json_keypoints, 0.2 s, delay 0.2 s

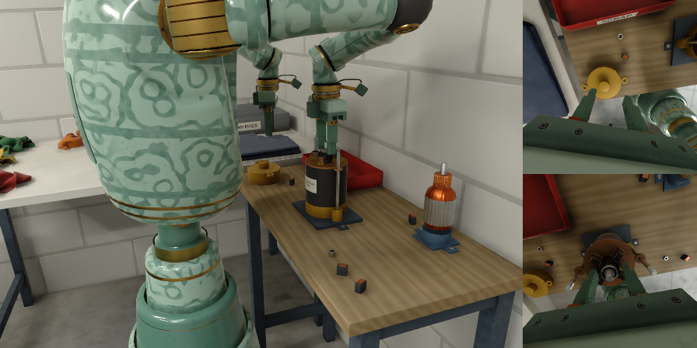R 375 -5 960, 1 -1 -100, -2 -100 1, 43. L 330 276 949, 0 0 -100, -43 -90 0, 48. Base. Camera -77 -857 1243, 29 89 -34, 94 -33 -4
{"right": {"points": [374.3, -2.9, 1080.0, 375.4, 26.8, 959.6, 374.4, -36.2, 960.5]}, "left": {"points": [330.7, 276.2, 1068.7, 315.6, 245.7, 948.7, 344.8, 306.6, 948.6]}, "base": [0.0, 0.0, 0.000]}

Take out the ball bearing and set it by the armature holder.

{"right": {"points": [374.2, -2.7, 1080.4, 375.1, 7.2, 960.3, 374.7, -15.9, 960.6]}, "left": {"points": [345.6, 257.5, 1132.7, 319.7, 234.1, 1013.0, 368.5, 280.7, 1012.4]}, "base": [0.1, 0.0, 0.000]}
